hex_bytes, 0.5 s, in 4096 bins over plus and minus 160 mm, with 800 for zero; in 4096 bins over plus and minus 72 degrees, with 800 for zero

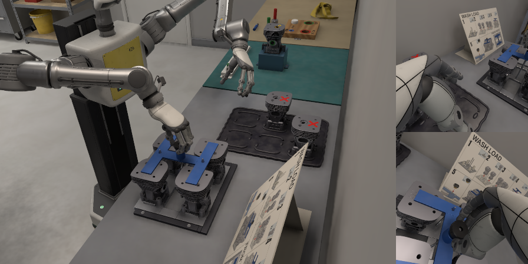R -107 691 874, -1 100 -1, 81 1 -58, 31, tips 15 30 133, 25 77 135, 6 77 135, -11 73 132. L 83 681 1200, -46 82 -34, -59 0 81, 104, tips 9 10 133, 24 -110 136, 6 -112 136, -11 -112 132. Base. Camera 885, -4 59 80, 100 6 0

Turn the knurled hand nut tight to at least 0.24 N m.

81D8107FF7FE800E12E0E8168D07AC7F77697D58007A77EC8007E58007F38057F9800800800000800800800800800800800800800800800800800800800
